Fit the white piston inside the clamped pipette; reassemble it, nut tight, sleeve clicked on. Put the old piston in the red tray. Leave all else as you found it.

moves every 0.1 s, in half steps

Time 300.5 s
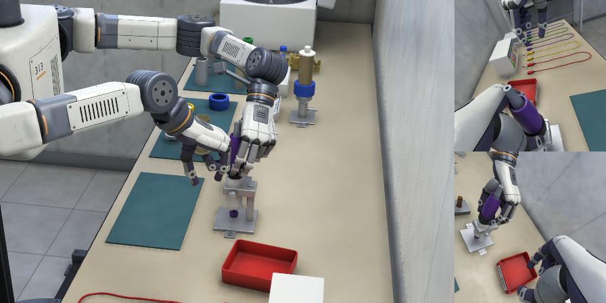C529 R496671541501600500593499536018t515524624i515569626m507543574r490540566l479539560e409622480 L511689584469595497496502600031t517477624i523431625m505432625r490457555l478458550e486652682

L498500494500588500500
L499500496500568500500
L498500497500546500500t499467488
L499500498502524499500
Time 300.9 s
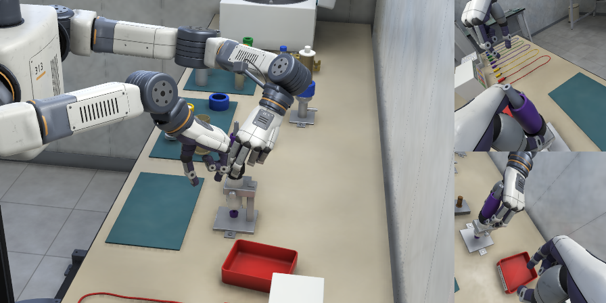C529 R496672541501600500593499536018t515524624i515569626m507543574r490540566l479539560e409623480 L511689584470595509535503594031t516477624i523431625m505432625r490457555l478458550e487653664

hold
hold
L502500499507498510500t499470490i499514496m500514494
L503500498512494519500t499486497i500507499m500507498
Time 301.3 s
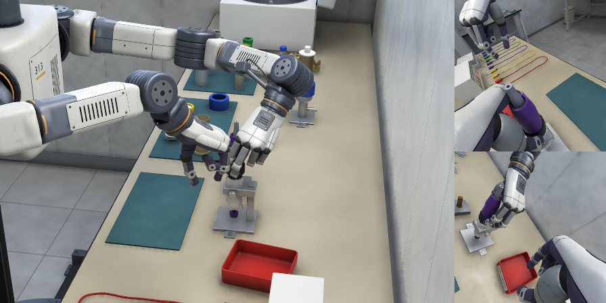C529 R496671541501600500593499536018t515524624i515569626m507543574r490540566l479539560e409623480 L511689584467594512537502593031t515477624i524431625m505431625r490457555l478458550e487653662

L504498499509476516500t501501500i500499500m501500500e502492503
L504498502505454506500t501503500i499497500m500498500
L503500508503424500500t501503500i499495500m500495500
L500500510501404502500t500505500i500493500m500492500r500501502l500501501
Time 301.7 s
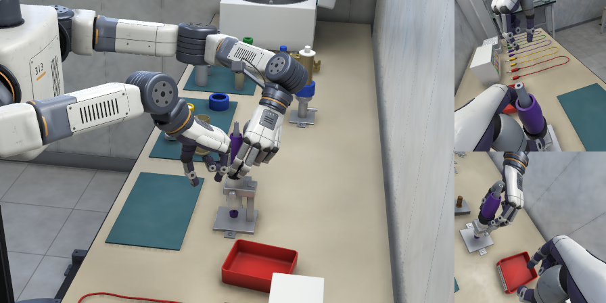C529 R496672541501600501593499536018t515524624i515569626m507543574r490540566l479539560e409623480 L512689584460592500500500600040t516482624i523427626m505428625r490457555l478458550e487653670

L497500510500400500500t500505500i500495500r500502506l501502505e488476631
L495498506500408500500t499502500r500501505l501502504e485450604
Re498494501 L495498504500416500500r500501507l501501506
L497498502498424501500t500499500
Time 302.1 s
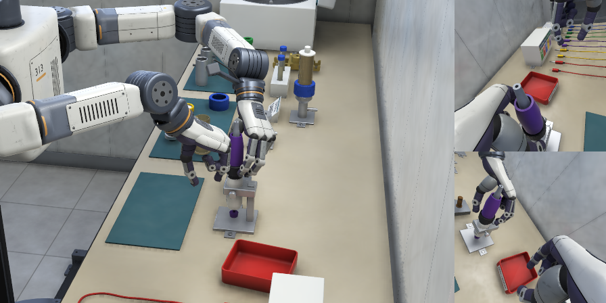C529 R496672541501600501593499536018t515524624i515569626m507543574r490540566l479539560e408623480 L511689585466592479447499585048t515485624i523423626m505423625r490459562l479460556e485645692

L495500504498430501500t500499500m501500501r500500504l500501504
L495500504498434501500t500499500r500500502l500500502
L496500501500434500500
L496500501500430500500e501470484
